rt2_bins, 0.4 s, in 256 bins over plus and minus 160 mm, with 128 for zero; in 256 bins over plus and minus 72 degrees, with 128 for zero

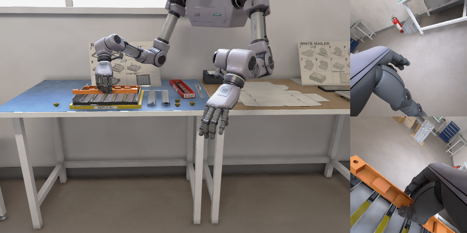R 513 -248 867, -2 2 -100, 64 77 0, 18, tips 16 25 124, 21 59 126, 5 58 125, -12 57 122, -30 54 108. L 593 424 885, 0 0 -100, -100 0 0, 96, tips 15 12 123, 26 -105 124, 5 -106 125, -16 -106 122, -40 -102 103. Base. Camera 1294 890 1225, -70 -63 -34, -67 74 1

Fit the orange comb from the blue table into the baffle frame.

0 129 129 122 128 128 128 245 128 128 128 128 128 128 128 128 128 128 128 128 128 128 128 128 128 128 128 128 128 0 128 128 128 128 128 128 128 128 128 128 128 128 128 128 128 128 128 128
